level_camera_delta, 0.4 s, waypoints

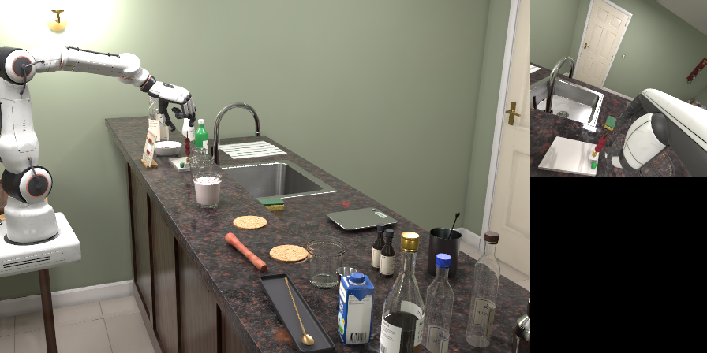R -302 464 2155, 17 96 23, 97 -21 14, 30, tips 22 29 177, 22 99 179, 9 61 105, -14 57 94, -30 56 85. Base. Camera 647, 0 29 96, 100 -1 0

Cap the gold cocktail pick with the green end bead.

R488504497506534501495t500505500i500499500m500501500r499500500l500500499
